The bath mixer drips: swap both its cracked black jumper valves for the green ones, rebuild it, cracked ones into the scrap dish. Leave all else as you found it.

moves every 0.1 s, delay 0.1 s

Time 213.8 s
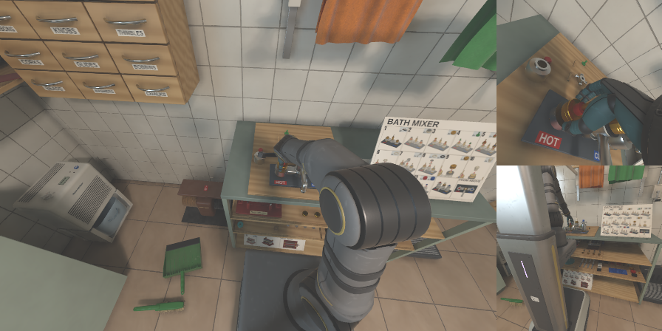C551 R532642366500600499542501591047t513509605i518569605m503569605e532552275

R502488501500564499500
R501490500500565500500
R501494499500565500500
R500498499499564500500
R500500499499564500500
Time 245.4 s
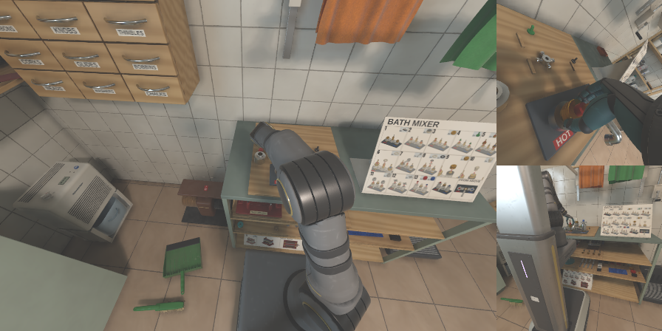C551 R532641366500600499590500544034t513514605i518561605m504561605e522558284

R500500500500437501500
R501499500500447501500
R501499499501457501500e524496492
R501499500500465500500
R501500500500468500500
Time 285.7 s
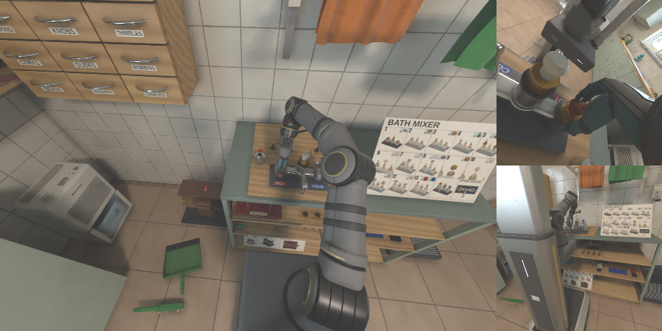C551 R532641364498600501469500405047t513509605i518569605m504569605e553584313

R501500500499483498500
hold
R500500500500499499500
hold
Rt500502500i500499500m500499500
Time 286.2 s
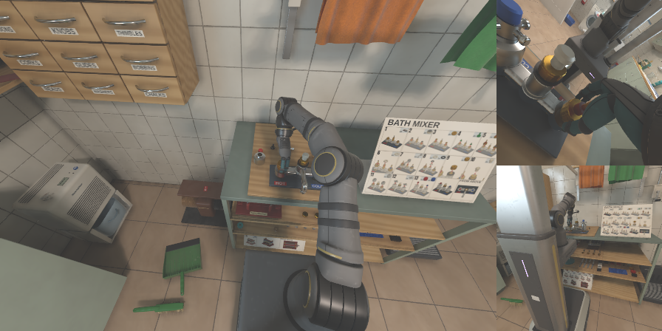C551 R532641364500600500491500400047t513509605i518569605m504569605e548586315

Rt500507500i500493500m500494500
Rt500512500i500488500m500488500
R500499499500501500500t500511500i500489500m500489500
Rt500503499i500499499m500502500
R500500500t501514497i499494498m500500499
R500500500500501500500t502525493i499488497m500497498
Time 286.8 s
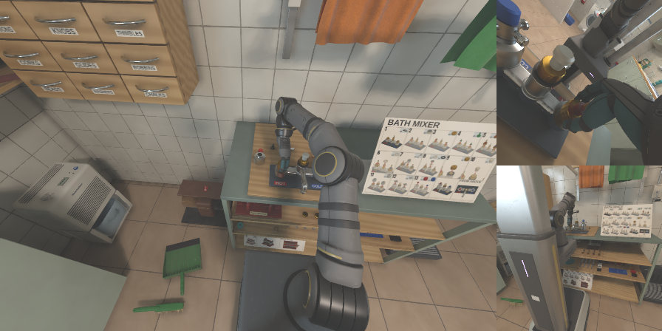C551 R532641364500600500490500400036t513513605i518562606m504562606e548586315

R500499500500510500500t502527492i499485496m500494497
R500499499500522500500t502528491i499482495m500490497
R500499499500538500500t502528492
R499499499500551501500t502527492
R499499499500560501500m500491498
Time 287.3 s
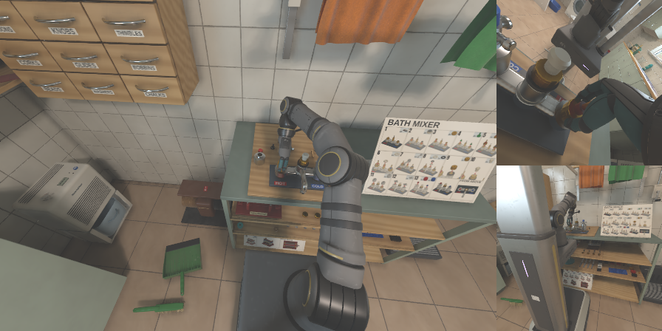C551 R532642364500600500467500405034t513516604i518562605m503562605e551585314

R499499499500564501500
R498499500500564501500
R498499500500564501500
R498499501500564501500
R498499501500564500500
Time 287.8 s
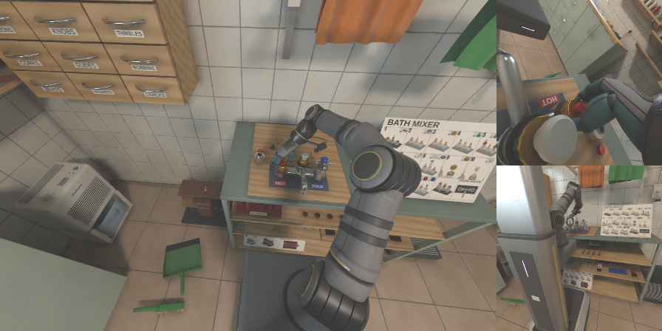C551 R531642364500600500404500473034t513515605i518561605m503562605e561571300

R499499501500564500500
R499499502500564500500
R500499502500564500500
R500499502500563500500
R500499501500555500500
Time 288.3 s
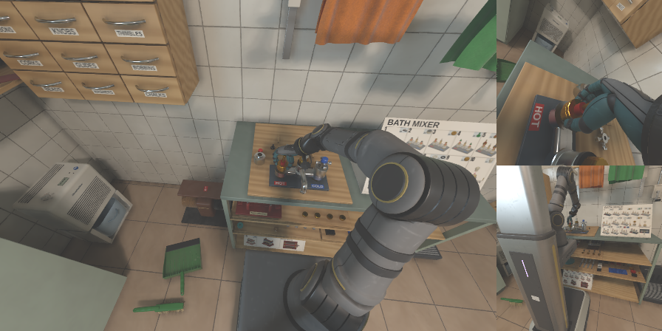C550 R531642365500600499426500567034t512515605i518561605m503561605e553556282

R501499501501544500500
R501499501501535500500
R501499501500531500500
R500499501500530500500e478499496
R500500501500531500500
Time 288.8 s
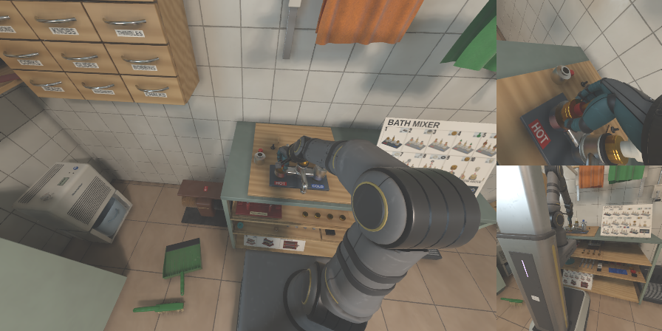C551 R531642365500600500486500599034t512515604i518561605m503562605e541552274

R500499501500532500500
R501499501500533500500e479502501
R502499501500537499500
R502499501500548499500
R502499501500558499500
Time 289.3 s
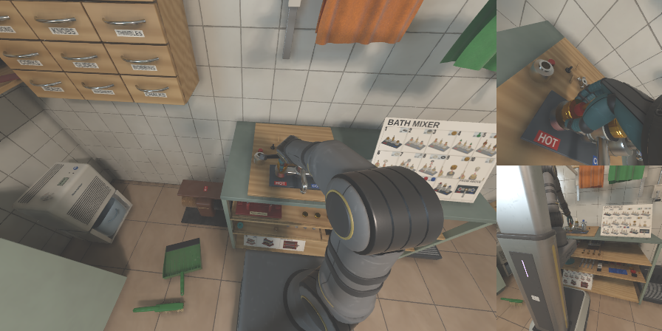C551 R531642365499600499534501594034t511515604i518561605m503562605e532552274

R502499501500564499500
R502499501500565499500
R502499500500564500500
R502499499500564500500
R502499499500564500500
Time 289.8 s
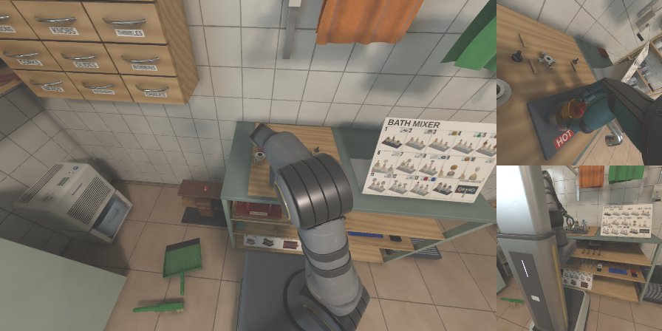C551 R532642365500600500596500527034t512515604i518561605m503562605e518560286

R502500499500565500500
R501500499500564501500
R501500498500564501500
R501500498499564501500
R500499498499560501500
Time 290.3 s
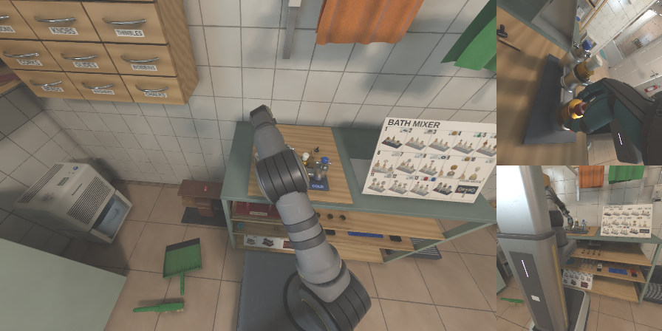C551 R532642365501600501575500434034t512515604i518561605m503562605e514576303

R500499499499552501500
R500499499500538501500
R500499499500521501500
hold
hold
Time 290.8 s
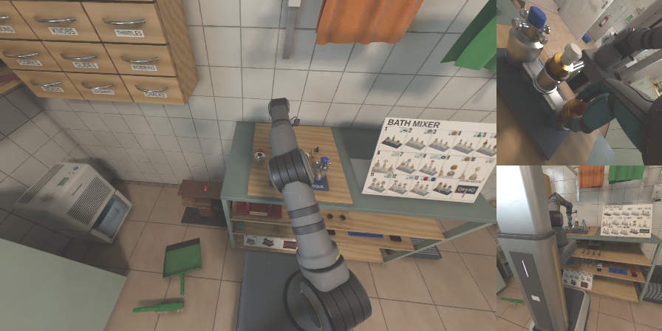C551 R532642364500600500513500401034t512515604i518561605m503562605e521585313

hold
Rt501516497i499490498m501495499
R500498500500498500500t500502500i500499500m500499500
R500497500500487500500t500499500i500501500m500501500
R501496500500472500500t500499500i500501500m500502500
R501493500500455501500t500499500i500502500m500502500
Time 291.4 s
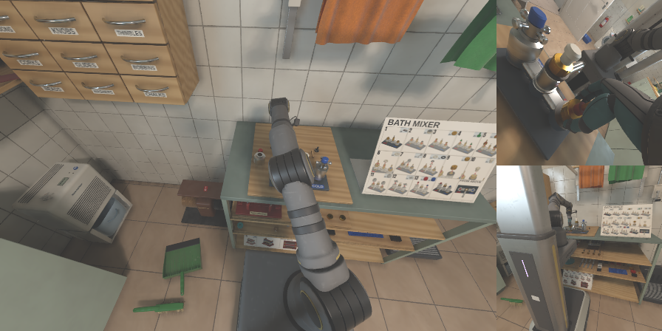C551 R532641364500600500520500402038t513513605i518563605m503563605e521585313

R501490501500444500500t499498500i500502500m500503500
R501489501501438500500t500495500i500506500m500505500
R500490501501436499500t500496500i500504500
R500493501500435500500t500498500
R500497501500435499500i500501500
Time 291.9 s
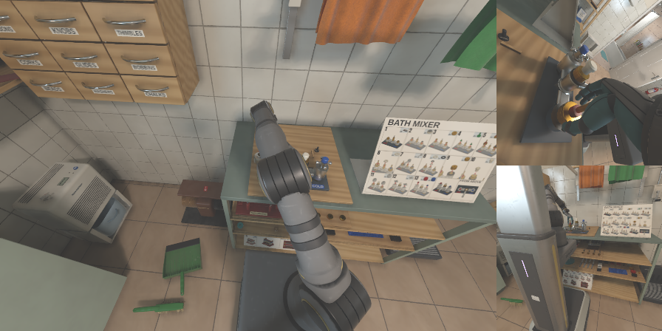C551 R532638365499600500588501452047t513509605i518568605m503569605e514573301

R500500501500435499500t500501500
R500502500501435500500
R499504500500435500500
R499507500500435500500
R499510500500435500500
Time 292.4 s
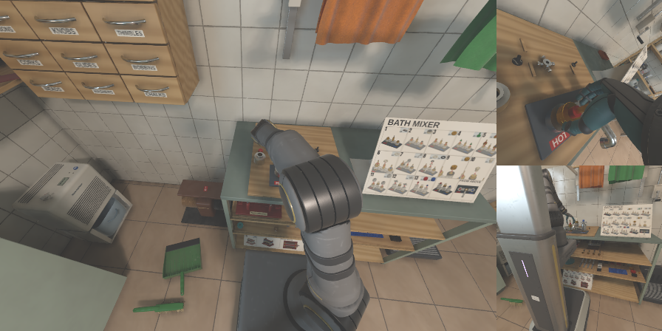C551 R532638365500600500588500548047t513509605i518569605m503569605e520557282

R499511499501437501500
R499508499501447501500
R500504499501458501500
R500501500500466500500
R501499500500469500500e520498499
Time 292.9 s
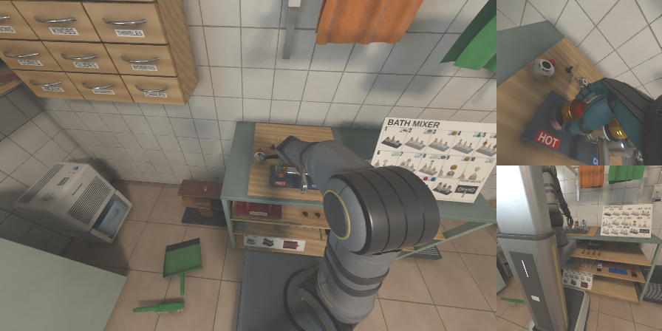C551 R531642365500600499523501597047t513509605i518569605m503569605e532552274

R501499500500470500500
R502499500501469500500
R500499500501469501500e522502505
R500499501501469501500
R500499501500462501500
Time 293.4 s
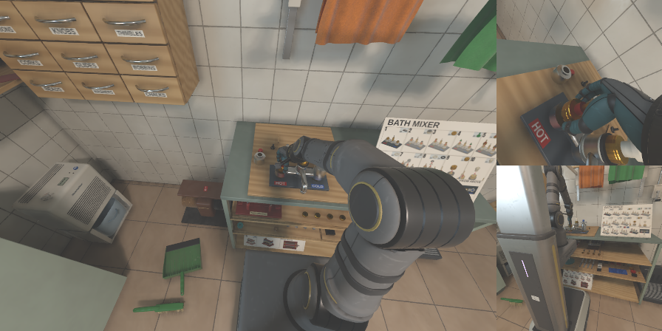C551 R531642365501600500476500597047t513509605i518569605m503569605e541552274

R499499501500450501500
R500499500500440501500
R501499500500436501500
R501500499500435501500
R502501499500435500500
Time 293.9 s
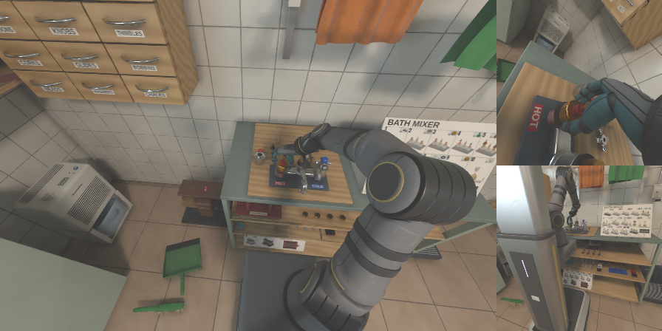C551 R530641365500600500413500549047t513509605i518569605m503569605e553557284

R502502498500435500500
R503502499500436499500
R502502499499436499500
R502501499499436499500
R502501499499435499500
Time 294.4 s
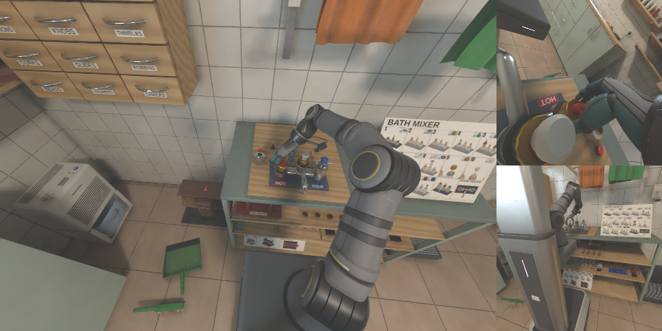C551 R531641364499600501411499454047t513509605i518569605m503569605e560572302

R502501500500435498500
R501501500500441498500
R501501500500450498500
R501501500500466498500
R501500500500482498500
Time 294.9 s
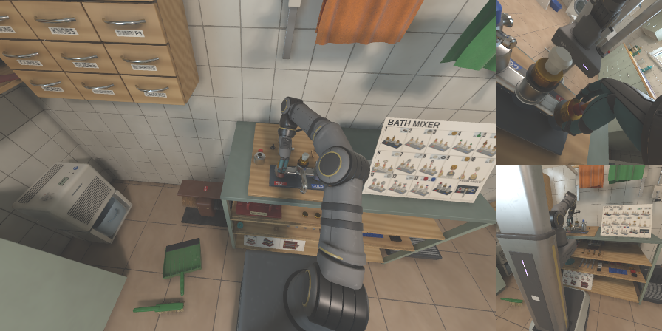C551 R532641364498600500481500402047t513509605i518569605m503569605e551585314

hold
hold
hold
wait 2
R501500499
hold
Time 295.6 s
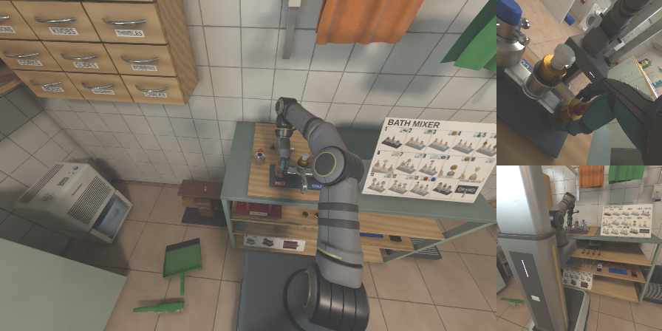C551 R532642364500600500490500400047t513509605i518569605m503569605e548586315

hold
hold
Rt500503500i500497500m500497500
Rt500508500i500491500m500491500
Rt500512500i500488500m500488500
Rt500505500i500493500m500495500
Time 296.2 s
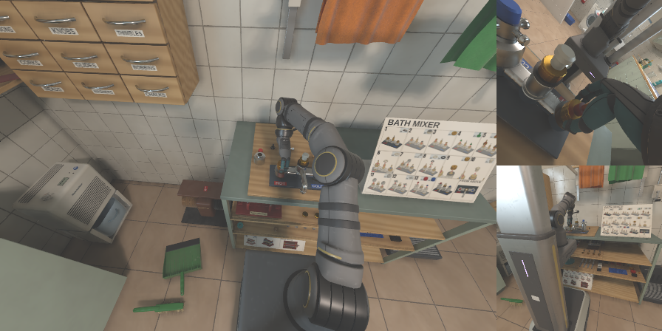C551 R532642364500600500490500400038t513513605i518564605m503563605e548585315

R500500500500501500500t500507498i499498499m500501499
R500500500500503500500t501518496i499492498m500498498
R500500500500513500500t502527492i499485496m501494497
R500499499500526500500m501493498
R500499498500543500500t503528492i499482495m500490498
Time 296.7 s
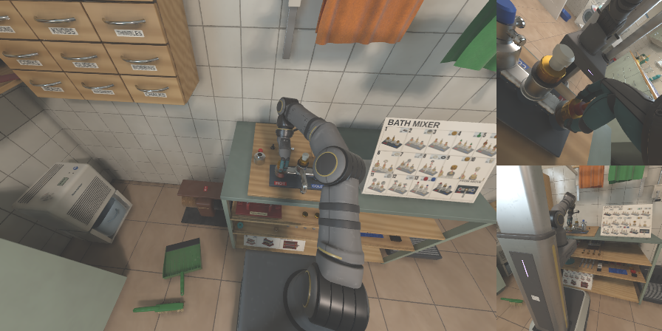C551 R532642364500600500481500402034t512515604i518562605m503562605e549585315

R500499498500555501500
R499499499500562501500m500491498
R499499499500564501500
R499499500499565501500
R499499500500565501500
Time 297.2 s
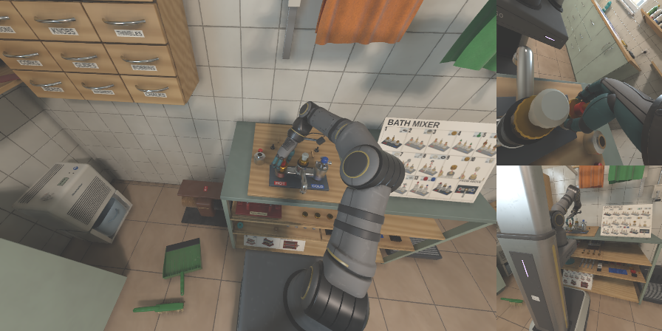C551 R531642364500600501413501450034t512515605i517562605m503561605e559576306

R499499500500565501500
R499499500500565500500
R499499501500564501500
R500499501500564500500
R500499501500564500500
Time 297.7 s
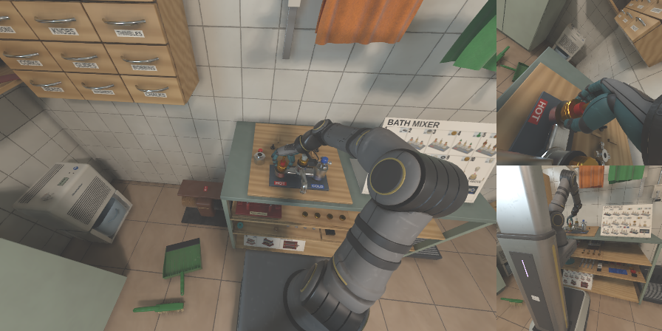C551 R531642364500600500412500547034t512515605i517562605m503561605e557560288

R500500501500562500500
R501500501500553500500
R501499500500541500500
R501500500500533500500
R500500500500531500500
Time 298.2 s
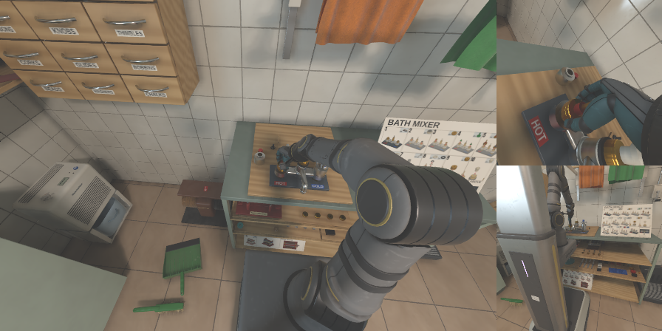C551 R531642365500600499475501597034t512515604i517562605m503562605e544552275

R500500500500530500500
R500499500500530500500e478500497
R501499501500530499500
R501499501500531499500
R502499501500539499500e476504506
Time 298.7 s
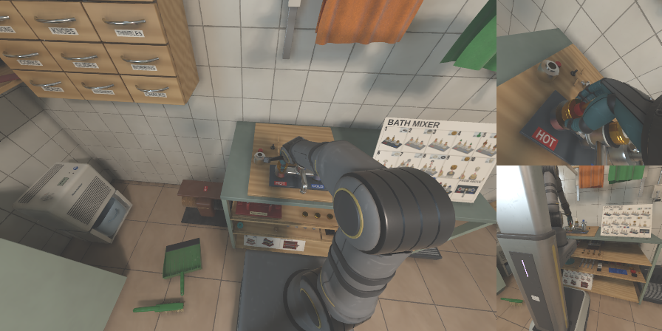C551 R531642365499600499521501598034t512515604i517562605m503562605e535552274

R502499501500550499500
R502499501500559498500
R502499501500564498500
R502499500500565499500
R502499500500565500500
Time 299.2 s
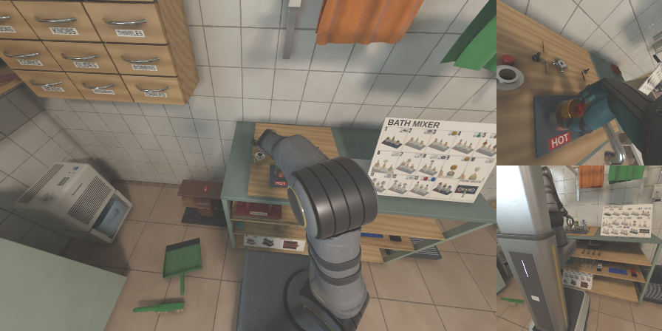C551 R532642365499600500586500551034t512515604i517562605m503562605e523556280

R502499500499564500500
R502499499499564500500
R502500499499564500500
R502500499499565500500
R502500498499565500500
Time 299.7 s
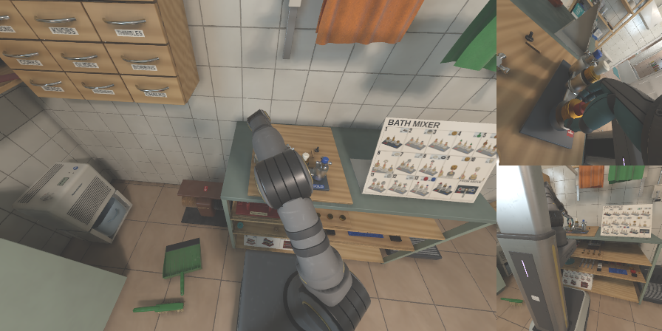C551 R532642365500600501590501456034t512515604i517562605m503562605e513570297

R501500498499564501500
R501499498499558501500
R501499498499550501500
R501499499499534501500
R501499499499518501500
